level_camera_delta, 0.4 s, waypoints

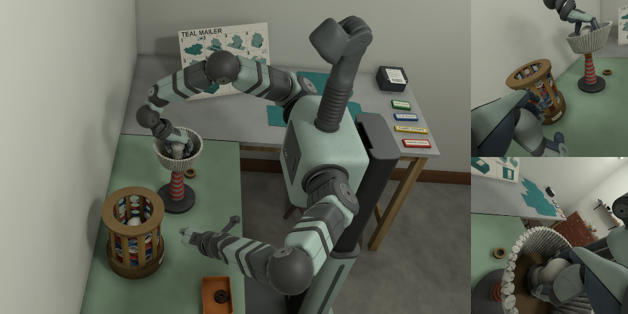R -69 1124 1132, -1 100 -1, 95 1 33, 31, tips 13 19 104, 18 62 105, 3 63 105, -10 59 102. L 21 1159 812, 16 89 42, 94 0 -35, 31, tips 13 -10 91, 13 -70 91, 5 -36 62, -8 -34 55. Base. Camera 1368, 8 70 71, 99 -11 0

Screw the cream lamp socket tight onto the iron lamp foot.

R499500501500516501485t503531488i499481495m501489497r500500500 L500500500500500500501t500501500i500500500m500500500r500500499 B500500500
